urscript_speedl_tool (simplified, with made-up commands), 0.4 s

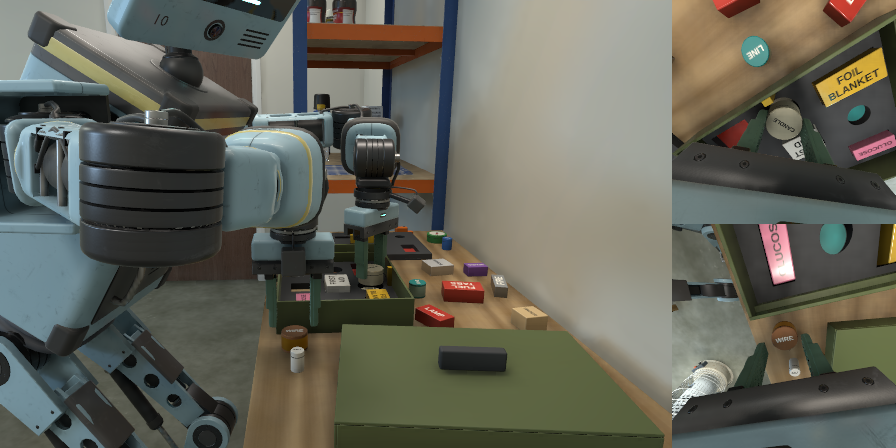R -59 290 634, -1 100 0, 100 1 9, 47. L 69 289 851, 0 100 0, -64 0 -77, 46. Base. Camera 341, 0 23 97, 100 -1 0

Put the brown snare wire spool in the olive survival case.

right: speedl(in_tool([0.000, 0.000, 0.000, 0.00, 0.00, 0.00]), a=5)
right: rq_move(145)
left: speedl(in_tool([0.001, 0.001, 0.008, 0.00, 0.00, 0.00]), a=5)
left: rq_move(153)
set_base([0.000, 0.000, 0.000])
